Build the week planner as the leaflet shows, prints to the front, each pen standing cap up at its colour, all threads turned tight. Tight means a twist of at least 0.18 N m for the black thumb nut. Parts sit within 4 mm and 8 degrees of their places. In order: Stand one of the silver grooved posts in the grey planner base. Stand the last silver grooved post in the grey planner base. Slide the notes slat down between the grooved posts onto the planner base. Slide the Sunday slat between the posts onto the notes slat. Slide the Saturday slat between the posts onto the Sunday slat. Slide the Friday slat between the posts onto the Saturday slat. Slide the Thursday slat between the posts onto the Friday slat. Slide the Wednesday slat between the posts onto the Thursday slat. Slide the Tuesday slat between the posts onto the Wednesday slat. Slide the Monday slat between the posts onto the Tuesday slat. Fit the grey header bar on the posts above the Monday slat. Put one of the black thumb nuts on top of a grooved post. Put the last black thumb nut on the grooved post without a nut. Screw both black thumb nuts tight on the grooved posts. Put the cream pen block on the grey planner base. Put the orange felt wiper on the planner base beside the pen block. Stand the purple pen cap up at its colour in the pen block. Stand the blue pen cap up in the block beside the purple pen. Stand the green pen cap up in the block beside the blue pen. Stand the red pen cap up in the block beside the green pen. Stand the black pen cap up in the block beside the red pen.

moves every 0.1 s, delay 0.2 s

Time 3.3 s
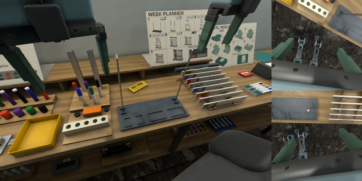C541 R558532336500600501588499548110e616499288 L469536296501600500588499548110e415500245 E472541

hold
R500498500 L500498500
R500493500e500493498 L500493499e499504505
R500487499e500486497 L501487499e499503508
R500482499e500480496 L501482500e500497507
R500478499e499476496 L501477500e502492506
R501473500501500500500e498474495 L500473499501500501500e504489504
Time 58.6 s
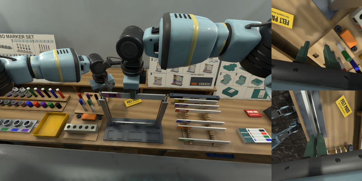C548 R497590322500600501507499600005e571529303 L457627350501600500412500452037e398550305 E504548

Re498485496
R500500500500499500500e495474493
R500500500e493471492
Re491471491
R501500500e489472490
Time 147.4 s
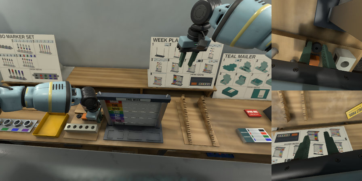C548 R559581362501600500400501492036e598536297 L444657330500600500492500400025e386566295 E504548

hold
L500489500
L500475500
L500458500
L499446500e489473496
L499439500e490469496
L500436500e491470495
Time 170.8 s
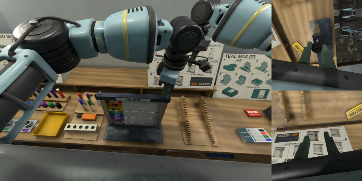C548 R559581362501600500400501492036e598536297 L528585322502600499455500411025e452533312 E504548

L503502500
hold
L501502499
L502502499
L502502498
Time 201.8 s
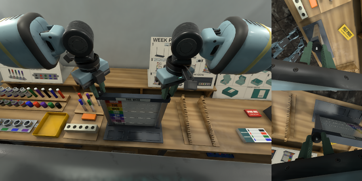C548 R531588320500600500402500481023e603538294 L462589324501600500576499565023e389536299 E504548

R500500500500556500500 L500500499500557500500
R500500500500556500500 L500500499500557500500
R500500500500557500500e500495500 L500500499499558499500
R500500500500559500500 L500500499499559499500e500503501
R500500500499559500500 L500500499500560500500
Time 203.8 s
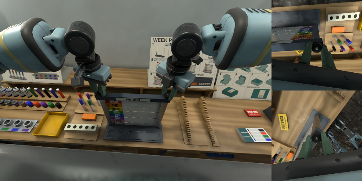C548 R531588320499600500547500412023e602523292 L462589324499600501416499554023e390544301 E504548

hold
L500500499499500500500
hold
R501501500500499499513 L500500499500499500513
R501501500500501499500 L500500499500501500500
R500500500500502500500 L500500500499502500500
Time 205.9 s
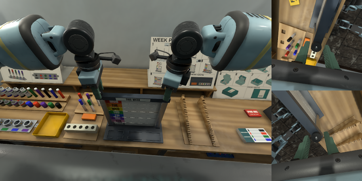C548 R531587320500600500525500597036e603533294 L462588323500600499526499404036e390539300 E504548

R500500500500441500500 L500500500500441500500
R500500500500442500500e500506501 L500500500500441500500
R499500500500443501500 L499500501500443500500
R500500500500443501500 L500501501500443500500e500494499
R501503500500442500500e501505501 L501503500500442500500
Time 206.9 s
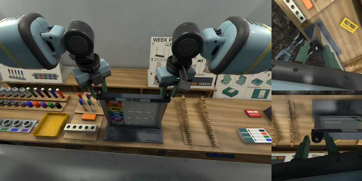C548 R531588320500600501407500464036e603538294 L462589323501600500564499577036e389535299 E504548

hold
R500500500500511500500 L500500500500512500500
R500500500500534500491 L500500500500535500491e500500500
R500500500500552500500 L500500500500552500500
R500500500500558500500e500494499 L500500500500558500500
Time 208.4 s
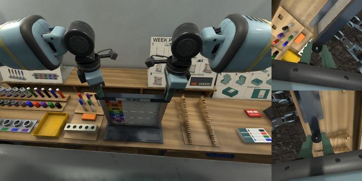C548 R531588320500600500528500596023e603532293 L462589324500600499523499403024e390539300 E504548

R500501500499558500500 L499500500500558500500e500501501
R500501500499559499500 L499500500500559500500
R500501500499559499500 L500500500500560500500
R500501500500559500500e499492498 L500500500500559500500e501502500
R500501500500559500500 L500500501500559500500
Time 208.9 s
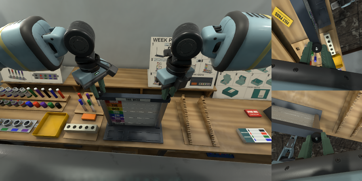C548 R531588320500600500598500518023e602528293 L462589323499600500423499436023e390541300 E504548

R500501500500559500500 L500500501500559500500
R500501500500559500500e498491498 L500500501500559500500e500502500
R500501500499559500500 L500500501499559499500
R501501500499547500500 L500501501499547500500
R501501500500524500500 L500500501500524500500
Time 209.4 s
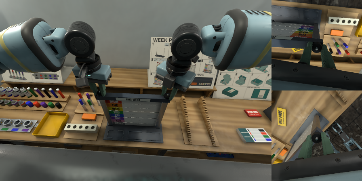C548 R531588320500600500560500420023e602524292 L462589324499600501409499541023e390543301 E504548

R501501500500507499500
L500500501500501500500
hold
hold
R501501500500500500513 L500500501500500500513
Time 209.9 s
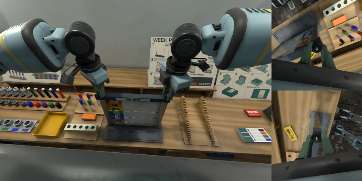C548 R531588320499600500530500405023e602523292 L462589324499600500427499568023e390544301 E504548

R501501500500502500500 L500500501500502500500
R500499500500492500500 L501500500500492500500
R500497500500467500500e499501501 L500498499500467500500e499495499
R500497500500448500500 L500498499500448500500
R500498500500442500500 L500498500501441500500
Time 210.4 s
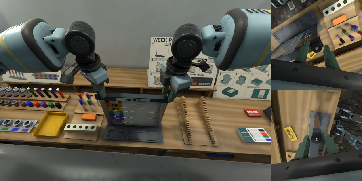C548 R531588320499600500540500408036e602524292 L462589324499600500420499560036e390543300 E504548

R500500500500441500500e500508502 L500500500500440501500e500496500
R500501500500440500500 L500500500500441501500
R500500500500440500500 L500500500500441500500
R500500500500441500500e501507502 L500500500500441500500e499496499
R500500500500441501500 L500500500500441500500
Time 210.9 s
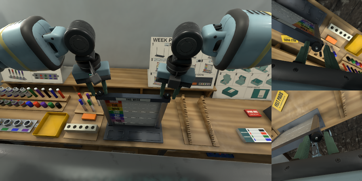C548 R531588320500600499600500494036e602529293 L462588324499600500410499456036e390541300 E504548

R500500500500441500500e500505501 L500500500500441501500
R500500500501441500500 L500501500500441501500
R499500501501441500500 L500500500500440500500
R500501500500441500500e500506502 L500500500500440500500e499495499
R500500500500441500500 L500500500500441500500
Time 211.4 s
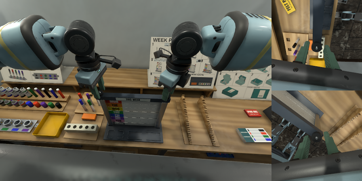C548 R531588321500600500549500587036e603533294 L462589324500600499500499400036e390540300 E504548

R500500500500441500500 L500500500500441501500
R500500500500441500500e501505500 L500500500500441501500
R500500500500441501500 L500500501500441500500
R500500500500442501500 L500500500500442500500e499494498
R500502500500443500500 L500501500500443500500
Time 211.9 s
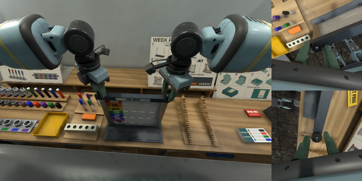C548 R531588320500600500444500583036e603536294 L462588324500600500590500456036e390537299 E504548

R500501500501443500500e500503501 L500500500501444500500
R499502500501444500500 L499502499500444500500
R499501500501444500500 L499501499500444500500e500495499
R499500500500449501480 L500500500500449500480
R500500500500470500500 L501500500500469500500
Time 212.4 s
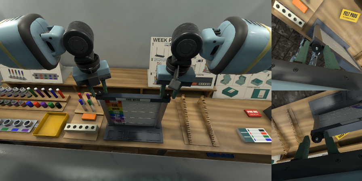C548 R531588320500600501401500490036e603538294 L462589323501600500582499558036e389535299 E504548

R501501500500490500500
hold
R500500499500506500500 L500500500500506500500
R500500499500527500492e500496500 L500500500500527500500
R499501499499548500500 L500501500500548500490
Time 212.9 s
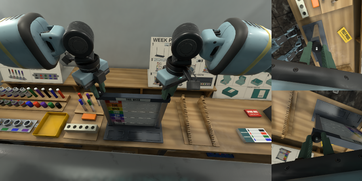C548 R531588320500600501411500455024e603539294 L462589324501600501555499583024e389535299 E504548

R499501499499558500500e499494500 L500501499500557500500e500503501
R499501499499559500500 L500501499499559500500
R499501499500559500500 L500501499499559500500
R499501499500560500500e499495499 L500501499500559500500e500503500
R499501499499559500500 L500501499500559500500
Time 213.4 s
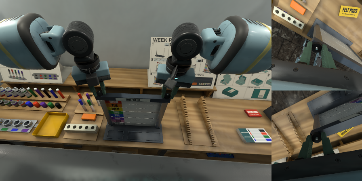C548 R531588320500600500410500543023e603537294 L462589323501600500600499506024e389537299 E504548

R499501499499559500500 L500501499499559500500
R499501500499559500500e499493500 L500501499499559500500e500504501
R499501500499559500500 L499501499499559499500
R499501500499560500500 L499501499499559499500
R499501500499559500500e499494499 L500501499499559500500e500503501
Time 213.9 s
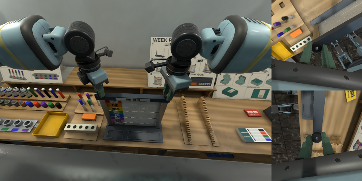C548 R531588320500600500499500600023e603533294 L462589324500600500550500413024e390539300 E504548

R499501500499559500500 L500501499500559500500
R499501500500559500500 L500501499499559499500
R499501500500559500500e499493499 L500501499499559499500e500503501
R499501500499559500500 L500501499499559500500
R499501500499559500500 L500501499499559500500
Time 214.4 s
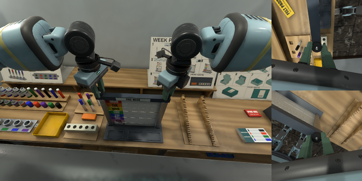C548 R531588320500600500589500546023e602530293 L462589324500600500445500417023e390541300 E504548

R499501500500559500500e498491498 L500501499499559500500e500503500
R499501500500559500500 L500501499499559500500
R500501500500559500500 L500501499499559500500
R500501500500559500500e498491498 L500501499499559500500e499502500
R500501500500553500500 L500501499499554500500
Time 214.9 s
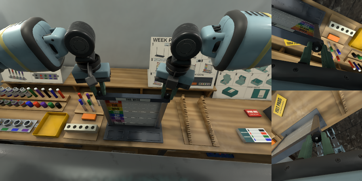C548 R531588320500600500580500440023e602526292 L462589324499600501401499512023e390543301 E504548

R500501500500531500500 L499501499500532500500
R500501500500511500500
L499501499499501500500
hold
hold
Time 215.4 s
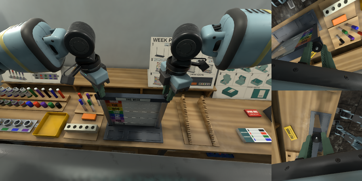C548 R531588320499600500531500405023e601524292 L462589324499600501426499568023e390543300 E504548

R500500500500500500500 L500500500500500500500
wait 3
R500500500500500500513 L500500500500500500513
R500500500500501500500 L500500500500501500500
R500501500500500500500 L499501499500500500500
R500500500500480500500 L499500499500480500500
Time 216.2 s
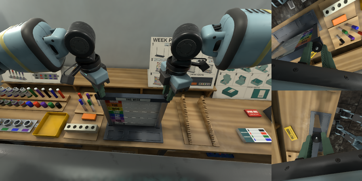C548 R531588320499600500530500405032e602524292 L462589324499600501427499568036e390543300 E504548

R500498500500455500500 L500498500500456500500
R500498500500443500500e500507502 L500497500500444500500
R500499500500441500500 L500499500500441500500
R500500500500441500500 L500500500500440500500e500495500
R500501500500441500500e500507502 L500501500500440501500
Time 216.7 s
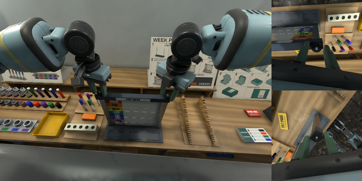C548 R531588320500600500582500443036e602527293 L462588324499600500401499510036e390543300 E504548

R500500500500441500500 L500500500500441501500
R500499500500440500500 L500499500500441500500
R500501500500441500500e500506501 L500501500500441500500
R500500500500441501500 L500501500500441500500
R500500500500440500500 L500500500500440500500e499494499
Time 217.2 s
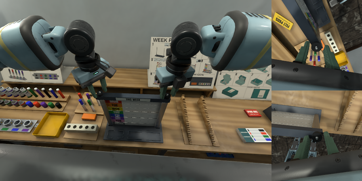C548 R531588320500600499588500548036e602531294 L462589324500600499447499415036e390541300 E504548

R500502500500441500500e500506502 L500501500500441501500
R500500500501441500500 L500500500500441501500
R500499500501441500500 L500499500500441500500
R500501500500441500500e500505501 L500500500500441500500
R500500500500441500500 L500500500500441500500
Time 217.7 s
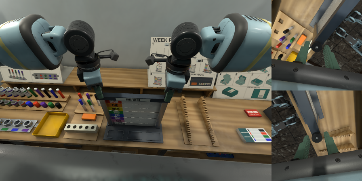C548 R531588320501600500495500600036e603535294 L462588324500600499553500415036e390538300 E504548

R500500500500442500500 L500500500500441500500e499493498
R500500500500443500500 L500500500500442500500
R500501500500442501500 L501501501500443500500
R500502500500441501500e501505500 L500503501500442501500
R500502500500442500500 L500502501500442501500
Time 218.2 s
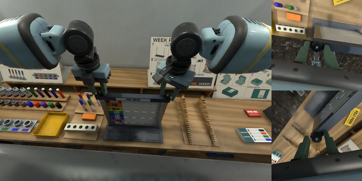C548 R531588320500600500409500541036e603538295 L462589324501600500600499509036e389536299 E504548

R500500500501444500480 L501500501500443500480
R500501500500460500500 L500500500500460500500
R500500500500483500500 L500500500500484500500
hold
R499500500500501501500
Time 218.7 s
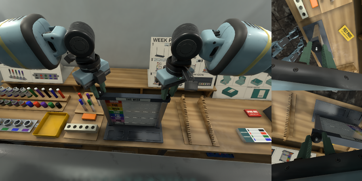C548 R531588321500600500411500454024e603540295 L462589324500600500555500584024e390536299 E504548

R499500500500518500492e500495500 L500500501501518500492e500497500
R499500500500542500500 L501500501500542499500
R499500500500555500500 L501500501500556499500
R499500500500559500500e500494499 L501500501500559499500e500504500
R499500500500560500500 L501500501500560499500
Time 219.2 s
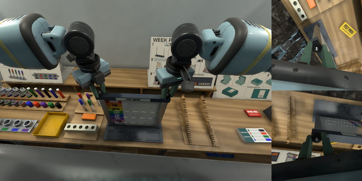C548 R531588320500600501400500491023e603539294 L462589324500600500582500557023e390536299 E504548

R499501500499560500500 L501500501500560499500
R499501500499559500500e499494500 L501500501500560499500e500503501
R499501500500559500500 L501500501500561499500
R499501500500559500500 L501500500500561499500
R499501500499559500500e499494499 L500500500499560499500e500504500
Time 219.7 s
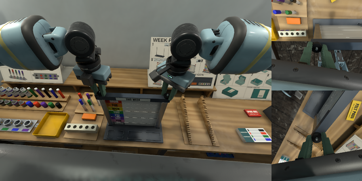C548 R531588321500600500448500585023e603536294 L462589324500600500588500452023e390538300 E504548

R499501500499559500500 L500500500499560499500
R500501500499559500500 L500500501499560499500
R500501500499558500500e500494499 L500500501499559499500e500503501
R500501500499558500500 L500500501499559499500
R499501500499559500500 L500500501499559499500
